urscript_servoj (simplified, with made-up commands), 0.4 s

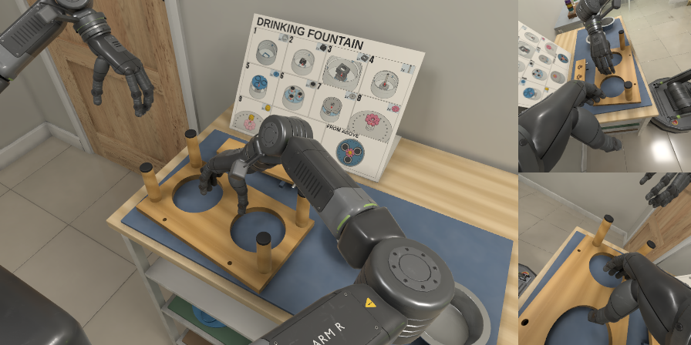R joints 83 27 -82 86 109 -61 -31, 470 7 72, -20 6 -98, 10 99 4, 80, tips 15 -1 124, 21 95 126, 4 94 125, -13 95 122, -28 95 107. L joints 82 45 -51 71 108 -106 -37, 492 275 202, -35 0 -94, -24 97 9, 84, tips 14 2 125, 21 -96 126, 4 -97 125, -13 -97 122, -28 -97 106. Torso joints 238. Base. Camera 64 -334 681, 59 37 -71, 51 -86 -2
right: servoj([1.4532, 0.4760, -1.4387, 1.4933, 1.8949, -1.0700, -0.5362])
right: rq_move(42)
right: set_thumb([0.015, -0.001, 0.124])
right: set_index([0.021, 0.095, 0.126])
right: set_middle([0.004, 0.094, 0.125])
right: set_ring([-0.013, 0.095, 0.122])
right: set_little([-0.028, 0.095, 0.107])
left: servoj([1.4385, 0.7929, -0.8897, 1.2346, 1.8871, -1.8570, -0.6431])
left: rq_move(33)
left: set_thumb([0.014, 0.002, 0.125])
left: set_index([0.021, -0.096, 0.126])
left: set_middle([0.004, -0.097, 0.125])
left: set_ring([-0.013, -0.097, 0.122])
left: set_little([-0.028, -0.097, 0.106])
set_torso([0.238])
set_base([0.000, 0.000, 0.0000])

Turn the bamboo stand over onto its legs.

right: servoj([1.4454, 0.4591, -1.4363, 1.4791, 1.8966, -1.0818, -0.5754])
right: set_thumb([0.015, 0.000, 0.125])
right: set_index([0.021, 0.094, 0.126])
left: rq_move(32)
left: set_thumb([0.015, 0.001, 0.124])
left: set_index([0.021, -0.095, 0.126])
left: set_middle([0.004, -0.097, 0.126])
set_base([0.000, 0.000, 0.0001])
